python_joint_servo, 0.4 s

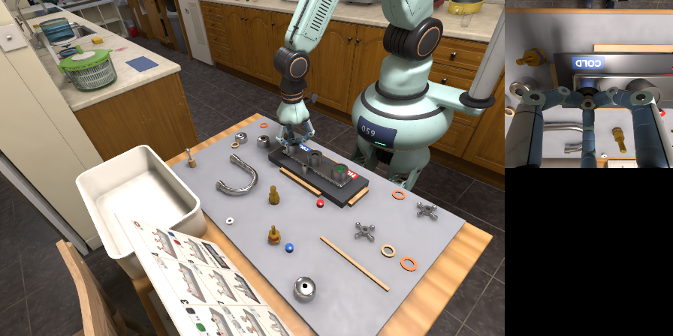R joints 13 24 120 2 31 -76, 402 -97 946, 0 0 -100, 49 87 0, 16, tips 0 -17 132, 14 7 132, -14 7 132. Torso joints 314. Base. Camera 896 406 1472, -41 -63 -66, -77 62 -12
arm.servo_j([0.235, 0.416, 2.099, 0.041, 0.546, -1.327])
arm.gripper.move(0.016)
arm.move_thumb(0.000, -0.017, 0.132)
arm.move_index(0.014, 0.007, 0.132)
arm.move_middle(-0.014, 0.007, 0.132)
torso.move(0.314)
base.move(0.000, 0.000, 0.000)

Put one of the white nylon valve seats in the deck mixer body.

arm.servo_j([0.235, 0.425, 2.100, 0.042, 0.536, -1.328])
arm.gripper.move(0.001)
arm.move_thumb(0.000, -0.016, 0.131)
arm.move_index(0.012, 0.005, 0.130)
arm.move_middle(-0.012, 0.006, 0.131)
